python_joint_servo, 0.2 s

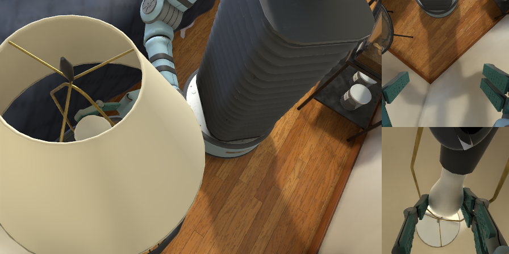R joints -1 42 89 -92 -63 106, 408 -579 1063, 47 -64 61, 86 50 -14, 58. L joints 105 -14 3 4 -107 14, 537 85 1084, 0 0 -100, 0 100 0, 120. Torso joints 302. Camera 603 -534 1534, -35 21 -91, 20 97 15
right.servo_j([-0.026, 0.741, 1.558, -1.601, -1.102, 1.849])
right.gripper.move(0.058)
left.servo_j([1.834, -0.240, 0.046, 0.065, -1.875, 0.253])
left.gripper.move(0.120)
torso.move(0.302)

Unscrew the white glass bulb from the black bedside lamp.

right.servo_j([-0.151, 0.864, 1.572, -1.608, -1.063, 2.089])
right.gripper.move(0.054)
left.servo_j([1.833, -0.241, 0.049, 0.065, -1.877, 0.254])
